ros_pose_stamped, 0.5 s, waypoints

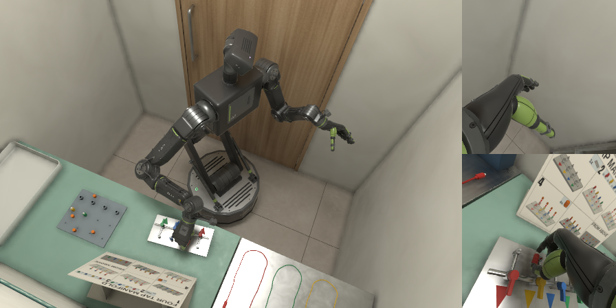R 354 -548 48, -1 0 -100, 36 -93 0, 14, tips 15 27 124, 15 68 125, 6 44 65, -10 41 59, -22 41 53. L 522 278 183, 82 -29 -49, -29 -95 9, 96, tips 15 12 123, 21 -106 124, 4 -106 125, -13 -107 122, -28 -104 102. Base. Camera 757 -723 1542, -35 36 -86, 68 73 3
right_pose: {position: {x: 0.3537, y: -0.5480, z: 0.0480}, orientation: {x: -0.983, y: -0.181, z: 0.004, w: 0.001}}
right_gripper: {position: 0.0145}
right_thumb: {thumb_x: 0.0148, thumb_y: 0.0266, thumb_z: 0.1245}
right_index: {index_x: 0.0154, index_y: 0.0679, index_z: 0.1250}
right_middle: {middle_x: 0.0063, middle_y: 0.0443, middle_z: 0.0650}
right_ring: {ring_x: -0.0103, ring_y: 0.0415, ring_z: 0.0586}
right_little: {little_x: -0.0217, little_y: 0.0414, little_z: 0.0530}
left_pose: {position: {x: 0.5221, y: 0.2781, z: 0.1832}, orientation: {x: 0.858, y: -0.104, z: 0.490, w: 0.112}}
left_gripper: {position: 0.0960}
left_thumb: {thumb_x: 0.0150, thumb_y: 0.0120, thumb_z: 0.1231}
left_index: {index_x: 0.0211, index_y: -0.1057, index_z: 0.1242}
left_middle: {middle_x: 0.0040, middle_y: -0.1062, middle_z: 0.1253}
left_ring: {ring_x: -0.0126, ring_y: -0.1069, ring_z: 0.1215}
left_little: {little_x: -0.0282, little_y: -0.1044, little_z: 0.1022}
base: {forward: 0.0000, left: 0.0000, turn_left: 0.000}

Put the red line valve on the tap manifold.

right_pose: {position: {x: 0.3466, y: -0.5490, z: 0.0793}, orientation: {x: -0.986, y: -0.166, z: 0.001, w: -0.001}}
right_gripper: {position: 0.0001}
right_thumb: {thumb_x: 0.0159, thumb_y: 0.0341, thumb_z: 0.1226}
right_index: {index_x: 0.0161, index_y: 0.0615, index_z: 0.1237}
right_middle: {middle_x: 0.0063, middle_y: 0.0444, middle_z: 0.0650}
right_ring: {ring_x: -0.0105, ring_y: 0.0417, ring_z: 0.0585}
right_little: {little_x: -0.0211, little_y: 0.0405, little_z: 0.0535}
left_pose: {position: {x: 0.5221, y: 0.2782, z: 0.1833}, orientation: {x: 0.858, y: -0.104, z: 0.490, w: 0.113}}
